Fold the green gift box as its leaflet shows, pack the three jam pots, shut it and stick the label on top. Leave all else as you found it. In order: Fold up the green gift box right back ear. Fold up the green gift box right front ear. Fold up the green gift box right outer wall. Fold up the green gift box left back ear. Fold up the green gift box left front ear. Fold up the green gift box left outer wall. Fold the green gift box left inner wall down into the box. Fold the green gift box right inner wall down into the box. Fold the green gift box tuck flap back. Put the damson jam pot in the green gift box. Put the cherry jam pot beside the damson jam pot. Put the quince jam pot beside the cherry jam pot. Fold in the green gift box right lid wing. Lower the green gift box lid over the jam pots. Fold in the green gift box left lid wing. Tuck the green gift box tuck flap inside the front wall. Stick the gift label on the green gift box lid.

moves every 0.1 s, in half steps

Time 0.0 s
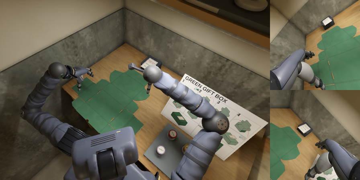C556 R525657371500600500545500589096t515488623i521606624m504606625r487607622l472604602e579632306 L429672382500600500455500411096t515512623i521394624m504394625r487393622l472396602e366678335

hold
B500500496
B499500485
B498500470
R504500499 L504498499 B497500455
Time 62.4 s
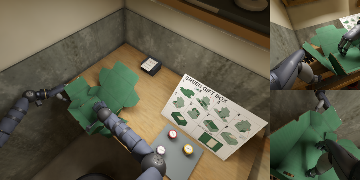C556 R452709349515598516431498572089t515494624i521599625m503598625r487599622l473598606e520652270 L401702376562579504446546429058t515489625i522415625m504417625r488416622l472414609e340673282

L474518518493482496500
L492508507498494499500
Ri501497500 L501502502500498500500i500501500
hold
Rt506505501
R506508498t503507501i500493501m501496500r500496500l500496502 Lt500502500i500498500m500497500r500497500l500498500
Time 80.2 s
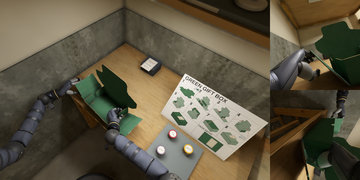C556 R481705345554559560422508562000t514539624i521552626m504551624r487546622l472550609e535655254 L418695386581553527466579449047t516470623i520400626m504415625r488416622l472412609e363681286

L527506527500500500500t500503500l500501500
Rt495527487m500499500 L520502517t500505501
Ll500501500
Ll500502500
Lt500501500
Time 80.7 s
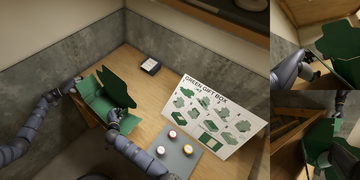C556 R481705345554559560422508562000t514539624i522552626m505551625r488546621l472550609e535655254 L421696389581553527466579449051t516475624i520400626m504417625r488418622l472414609e366680290

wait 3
L502502499
hold
hold
L501502502
hold
Rt494520491i498483492m500501500 L499506504t500501500i500499500m500499500r500499500l500499500
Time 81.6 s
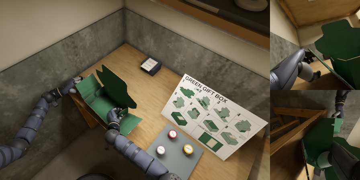C556 R481705345554559560422508562000t514539624i521552626m505551625r488546621l472550609e535655254 L421696389581553527466579449052t516475624i520400626m504417625r488418622l472415609e366680289

Rt495516493i498486493r501496497 L497514509
Rt497513495i500488495m500501500 L495518510500502500500t500502500i500498499m500498500r500498500l500498500
R515516508t499511496i502491496r500497498 L497518509t500512500i500499499r500498500
R517518509t499509497i500492497m500499499r500499499 L498514507500502500500t499513500i500500499
R519518509t499508498i500493498 Li501500499
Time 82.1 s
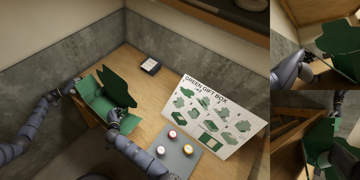C556 R481705346554559560422508562000t513538624i521553626m505552624r488547621l472550609e535655254 L420699390581552526465579449062t515487624i520404627m504415625r487415622l472413609e367679292

R519518509t499507498m499500500 Lt499505500i501500499
Rt499506498r500499500 L501502504i501501498
Ri499494497r499500500 Lt500502500i500499498
Li500503498
Rt500506499i499494498r500499499
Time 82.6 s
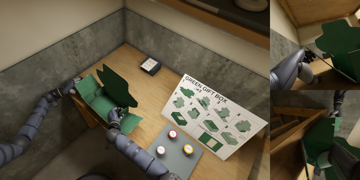C556 R482705346554559560422508562000t513538624i521553625m504552624r487548621l472550609e535655254 L420699390581552526465579449064t515491624i521408626m504415625r487415622l472413609e367679292

Lt500499500i500499499m500501500
Rt500513496i499489496m501498499r501497499 L506498498t500499500i500504500l501501500
Rt501523490i499484493m501496498 L514492490498498501500i500505500m500502500r500501500l501502500
Rt502528487i499482491m501495497r501496498 L519486480t500499500i500506500m500501500
Ri499481491r501496498 L522482477500498500500i500505500m500501500r500502500l500501500
